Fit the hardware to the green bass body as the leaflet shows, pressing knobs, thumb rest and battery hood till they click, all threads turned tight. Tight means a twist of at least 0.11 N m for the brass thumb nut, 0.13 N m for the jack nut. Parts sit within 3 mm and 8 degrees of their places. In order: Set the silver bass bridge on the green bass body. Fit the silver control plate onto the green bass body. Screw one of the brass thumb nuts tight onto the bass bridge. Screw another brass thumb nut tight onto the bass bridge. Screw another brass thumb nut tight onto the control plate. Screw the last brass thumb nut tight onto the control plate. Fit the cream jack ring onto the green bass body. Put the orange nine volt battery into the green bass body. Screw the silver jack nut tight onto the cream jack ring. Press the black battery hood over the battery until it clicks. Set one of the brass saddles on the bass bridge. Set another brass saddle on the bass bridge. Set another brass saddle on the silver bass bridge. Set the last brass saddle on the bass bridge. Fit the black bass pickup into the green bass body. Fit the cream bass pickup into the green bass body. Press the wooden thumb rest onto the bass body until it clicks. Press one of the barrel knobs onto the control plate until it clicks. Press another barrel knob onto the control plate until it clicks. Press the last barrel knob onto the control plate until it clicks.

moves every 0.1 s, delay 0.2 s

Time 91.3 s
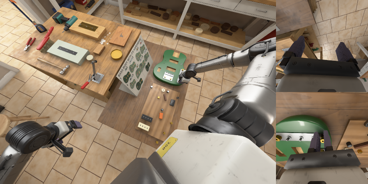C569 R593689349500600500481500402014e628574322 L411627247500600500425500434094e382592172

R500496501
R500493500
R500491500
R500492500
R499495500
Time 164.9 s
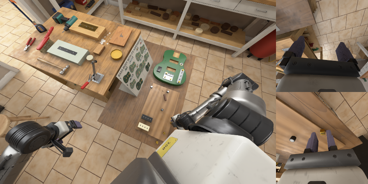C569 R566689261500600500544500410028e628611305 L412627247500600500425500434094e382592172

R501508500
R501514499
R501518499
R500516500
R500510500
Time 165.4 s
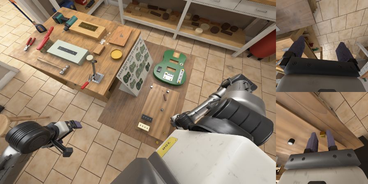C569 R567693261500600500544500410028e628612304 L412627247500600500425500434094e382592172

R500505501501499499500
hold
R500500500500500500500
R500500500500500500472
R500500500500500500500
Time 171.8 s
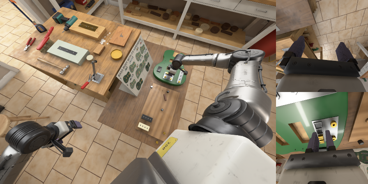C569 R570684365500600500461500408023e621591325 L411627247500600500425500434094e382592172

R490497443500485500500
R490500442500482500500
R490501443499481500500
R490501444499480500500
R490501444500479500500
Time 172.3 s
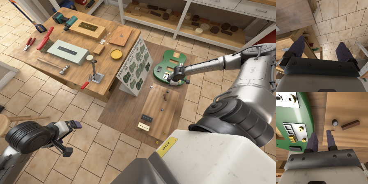C569 R565681336500600501488501401028e626582323 L411627247500600500425500434094e382592172

R490501444500478500500
R490502445499478500500
R490502445499477500500
R490501445500477500500
R490501445500478500500
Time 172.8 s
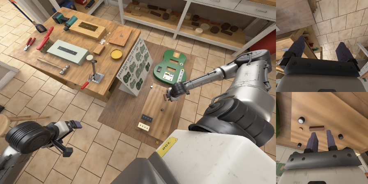C569 R560682306500600500528500404028e626589321 L412627247500600500425500434094e382592172

R491501444500478500500e493537487
R490501444500479500500
R490501444500480500500
R490502443499481500500
R490503442499482500500
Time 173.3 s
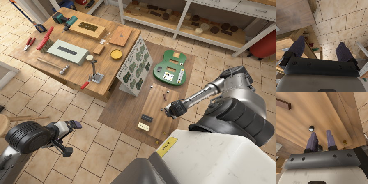C569 R555682276500600501565501424028e623608314 L412627247500600500425500434094e382592172

R490505445500484500500
R491508449500487500500
R494513465500492500500
R497514481500495500500
R500509494
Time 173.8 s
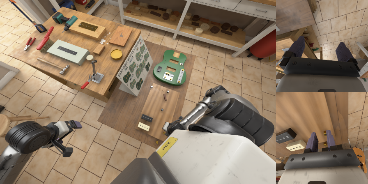C569 R549685247500600500584500446028e616631297 L411627247500600500425500434094e382592172

hold
hold
hold
hold
R500504500
R500509500
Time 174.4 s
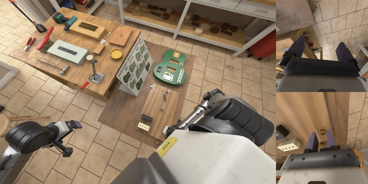C569 R549688244500600500586500448028e614635293 L412627247500600500425500434094e382592172

R500515500
R500518500
R500516499
R500510499
R500505500
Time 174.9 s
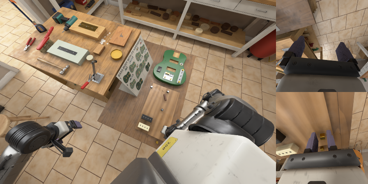C569 R549695244500600500585500448028e614636292 L411627247500600500425500434094e382592172

hold
hold
R500500500500501500472
hold
hold
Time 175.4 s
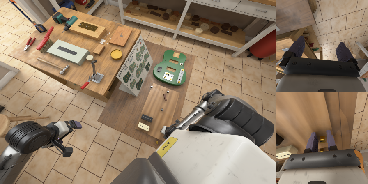C569 R549697244500600500585500448028e613636292 L411627247500600500425500434094e382592172

hold
hold
hold
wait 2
R500490500
R501478504
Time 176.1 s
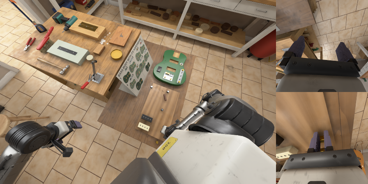C569 R549697244500600500585500447015e613636292 L411627247500600500425500434094e382592172

R504469518500503499500
R507467533500507499500
R509476546500511500500
R507489536500509500500
R503498515500504500500
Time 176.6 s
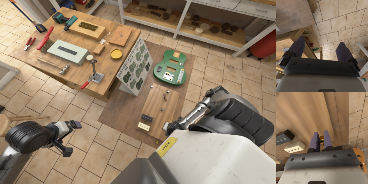C569 R551685251501600500582500443015e617630298 L411627247500600500425500434094e382592172

hold
hold
hold
hold
hold
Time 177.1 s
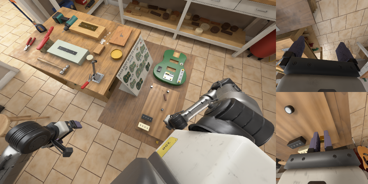C570 R552683260500600500577500437015e620623304 L411627247500600500425500434094e382592172

R502502508
R504504519500501500500
R507503533500505500500
R509500544500509500500
R511495550500513501500
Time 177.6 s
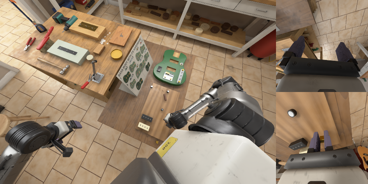C569 R553684263501600500577500436015e621620306 L411627247500600500425500434094e382592172

R511490553500516501500
R511484552500519500500
R511482550500520500500
R510489549500521500500
R511497551500522500500
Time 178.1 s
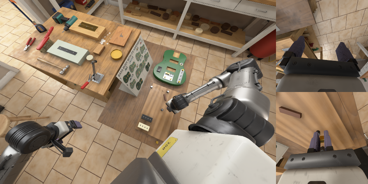C569 R559680290500600500558500418015e626596318 L412627247500600500425500434094e382592172

R511501552501522500500
R511502552501522500500
R511502552500522500500
R511502551500522500500
R511502552501522500500
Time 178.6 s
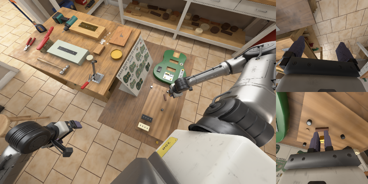C569 R565677317500600500521500402015e627579322 L412627247500600500425500434094e382592172

R511503552500521500500
R511503553500520500500
R511504554501519500500
R511507551501516500500
R510511545500513500500
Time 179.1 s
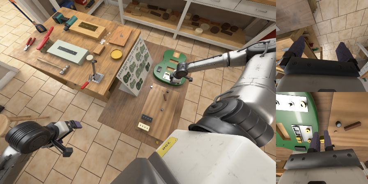C569 R571679346500600500480500402015e626577323 L412627247500600500425500434094e382592172

R506514530500508500500
R503515515500504499500
R501510505
R500504501501500500500
R501500500
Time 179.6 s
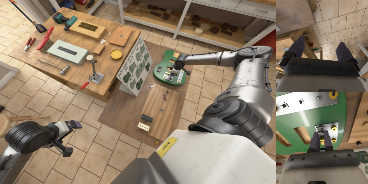C569 R575685366500600500460500408015e623587324 L411627247500600500425500434094e382592172

R501499499500500500500
hold
hold
hold
R500501501
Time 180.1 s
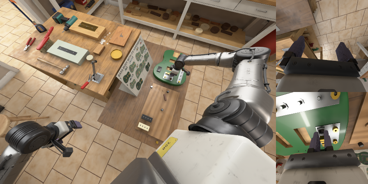C569 R575686366500600500460500408015e623588324 L411627247500600500425500434094e382592172

R499503501
R499504500
R499504500
R500504500
R500504500
R500504500
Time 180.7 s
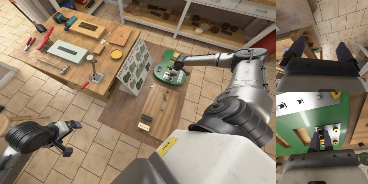C569 R575687366500600500460500408015e622589324 L411627247500600500425500434094e382592172

R500504500
R500504500
hold
hold
R500501500499501500510
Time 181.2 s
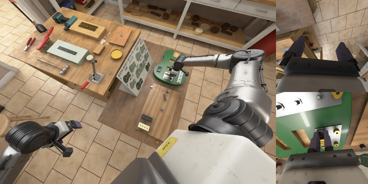C569 R575689366500600500460500408015e622591324 L411627247500600500425500434094e382592172

R500501500499501500508
R500501500500500500500
hold
hold
hold
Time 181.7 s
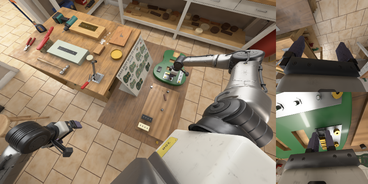C569 R575689366500600500460500409023e622591324 L411627247500600500425500434094e382592172

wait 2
R500491498
R498482493
R493480477500504500500
R488485460500508500503
R484492447500511500500
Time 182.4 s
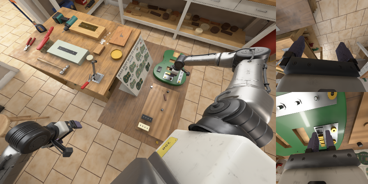C569 R574685364500600500459500409023e623588324 L412627247500600500425500434094e382592172

R483498443500513500500
R483500443500515500500
R483501444499516500500
R483502444499517501500
R483502445500518501500
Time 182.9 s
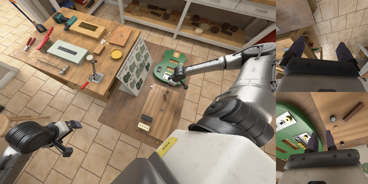C569 R565681335500600501439501421026e626581323 L411627247500600500425500434094e382592172

R483501446500519500500e497522496
R483501445499520500500
R483501446499521500500
R484502446500521500500
R484502446500520500500
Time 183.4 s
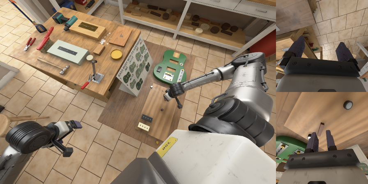C569 R556682305500600500416500446026e625592320 L411627247500600500425500434094e382592172

R484502446500520500500
R484505446500520500500
R484507446500520500500
R484506445499520500500
R484503445499519500500e487544454
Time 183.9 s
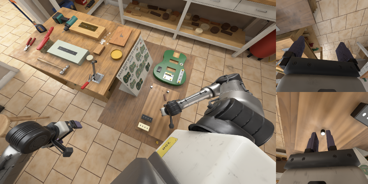C569 R548684276500600500402500481026e622616308 L412627247500600500425500434094e382592172

R483499445500518500500e485540451
R483495445500517500500e485535446
R483497444500516500500e484530442
R484502444500515500500e484525442
R485509447500513500500e484518446
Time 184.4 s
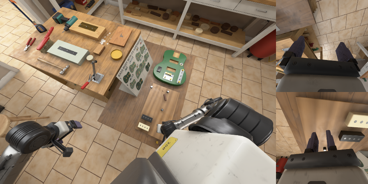C569 R539684246500600500401500516026e615639281 L411627247500600500425500434094e382592172

R486514454500510500500e486512455
R490517469500507501500e491506472
R495517485500504501500
R500511496
R501504500
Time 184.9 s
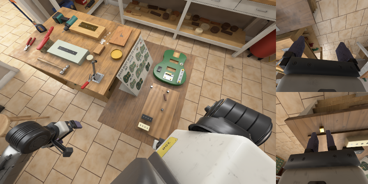C570 R532690223500600500406500535026e607648256 L411627247500600500425500434094e382592172

hold
hold
hold
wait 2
R499504500
R499510500
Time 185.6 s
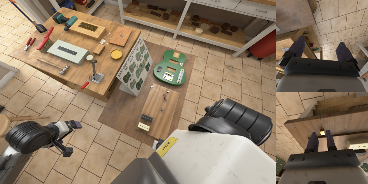C569 R532692223500600500406500535026e607648255 L412627247500600500425500434094e382592172

R500516500500499499500
R500520499
R500518499499499500500
R500512499
R500506500
